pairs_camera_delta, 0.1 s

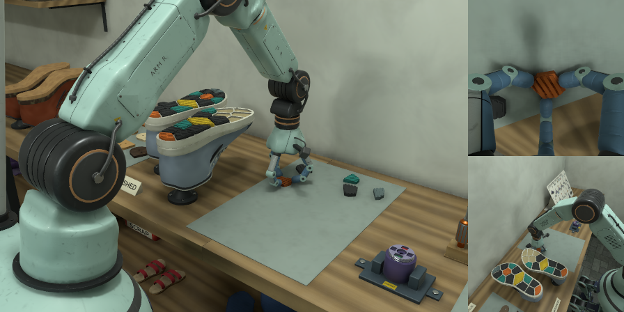R 126 64 1165, 0 91 41, -99 -6 12, 35, tips 0 -26 133, 23 13 133, -22 13 133. Base. Camera 542, 0 -91 -41

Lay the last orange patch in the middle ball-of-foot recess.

position x=+0 y=+0 z=+0 grip=-17 thumb thumb_x=+0 thumb_y=+4 thumb_z=-3 index index_x=-8 index_y=-5 index_z=-5 middle middle_x=+7 middle_y=-5 middle_z=-5 | base forward=+0 left=+0 turn_left=+0.0
